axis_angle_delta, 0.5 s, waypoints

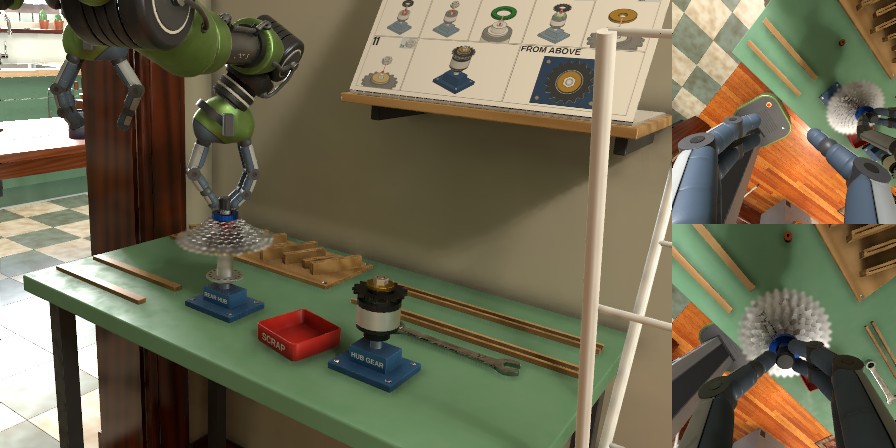R 521 144 174, 1 0 -100, 95 -30 1, 14, tips 0 -17 146, 12 13 147, -12 15 147. L 373 254 285, 0 0 -100, 83 -56 0, 50, tips 0 34 145, 12 -33 147, -12 -33 146. Base. Camera 50 -757 435, 58 76 -28, 80 -60 5

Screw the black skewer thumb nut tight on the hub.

right position: 0.0 0.1 0.0; rotation: 0.00 0.01 -1.00 33.8; gripper: 0.0; thumb: 0.0 1.1 -0.4; index: 0.0 -0.8 -0.3; middle: 0.0 -0.8 -0.3
left position: 0.0 0.0 0.0; gripper: 5.1; thumb: 0.0 0.0 0.0; index: 0.0 -0.1 0.0; middle: 0.0 -0.1 0.0
base: 0.0 0.0 0.0
